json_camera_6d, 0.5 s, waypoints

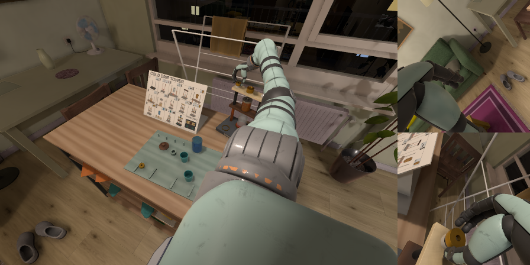R 201 -255 823, -1 69 72, -56 -61 57, 31, tips 13 18 105, 20 61 106, 6 61 105. L -563 227 16, -1 69 72, 89 33 -31, 81, tips 13 10 103, 18 -89 104, 3 -90 105. Base. Head -63 46. Camera 698, 0 -69 -72
{"right": {"position": [0.201, -0.255, 0.823], "rotation": [-0.832, 0.396, -0.390, -0.555, -0.606, 0.570], "gripper": 0.031, "thumb": [0.013, 0.018, 0.105], "index": [0.020, 0.061, 0.106], "middle": [0.006, 0.061, 0.105]}, "left": {"position": [-0.563, 0.227, 0.016], "rotation": [0.455, -0.638, 0.621, 0.891, 0.331, -0.312], "gripper": 0.081, "thumb": [0.013, 0.010, 0.103], "index": [0.018, -0.089, 0.104], "middle": [0.003, -0.090, 0.105]}, "base": [0.000, 0.000, 0.000], "head": [-1.098, 0.800]}

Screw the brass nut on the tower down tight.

{"right": {"position": [0.202, -0.255, 0.823], "rotation": [-0.833, 0.395, -0.387, -0.553, -0.606, 0.572], "gripper": 0.009, "thumb": [0.013, 0.025, 0.104], "index": [0.020, 0.052, 0.106], "middle": [0.005, 0.056, 0.104]}, "left": {"position": [-0.562, 0.227, 0.016], "rotation": [0.455, -0.641, 0.618, 0.890, 0.329, -0.315], "gripper": 0.081, "thumb": [0.013, 0.010, 0.103], "index": [0.018, -0.089, 0.104], "middle": [0.003, -0.090, 0.105]}, "base": [0.000, 0.000, 0.000], "head": [-1.096, 0.799]}
